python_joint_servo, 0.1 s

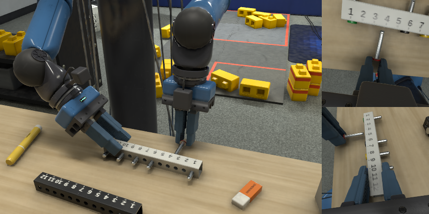R joints 17 -25 98 56 -61 91, 363 -133 29, 52 60 -61, 75 -66 0, 25. L joints -35 -4 95 1 -80 -7, 378 4 18, 13 -11 -98, -66 -75 0, 13. Torso joints 773. Camera 895 -204 427, -82 25 -52, 31 95 -3
right.servo_j([0.291, -0.434, 1.711, 0.971, -1.059, 1.592])
right.gripper.move(0.025)
left.servo_j([-0.606, -0.076, 1.652, 0.019, -1.402, -0.121])
left.gripper.move(0.013)
torso.move(0.773)

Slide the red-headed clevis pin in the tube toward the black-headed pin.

right.servo_j([0.292, -0.434, 1.711, 0.971, -1.060, 1.593])
right.gripper.move(0.000)
left.servo_j([-0.612, -0.067, 1.642, 0.020, -1.401, -0.115])
left.gripper.move(0.000)
